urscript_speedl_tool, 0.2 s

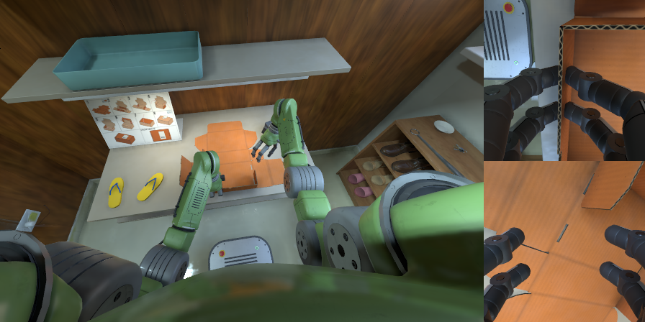R 100 674 439, -29 92 -26, -70 -39 -60, 67, tips 18 -41 146, 18 42 146, -18 41 147, -18 -41 147. L -116 715 272, 1 100 1, -14 -1 99, 0, tips 18 6 145, 18 -7 145, -18 -7 146, -18 5 146. Base. Camera 785, 0 86 51, 100 0 0

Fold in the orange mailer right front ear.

speedl(in_tool([-0.071, -0.184, -0.026, -0.24, -0.08, 0.21]), a=5) # right
rq_move(121) # right
set_thumb([0.000, 0.000, 0.000]) # right
set_index([0.000, 0.000, 0.000]) # right
set_middle([0.000, 0.000, 0.000]) # right
set_ring([0.000, 0.000, 0.000]) # right
speedl(in_tool([0.000, 0.003, -0.046, 0.00, 0.00, 0.00]), a=5) # left
rq_move(254) # left
set_thumb([0.000, 0.000, 0.000]) # left
set_index([0.000, 0.000, 0.000]) # left
set_middle([0.000, 0.000, 0.000]) # left
set_ring([0.000, 0.000, 0.000]) # left
set_base([0.000, 0.000, 0.00])
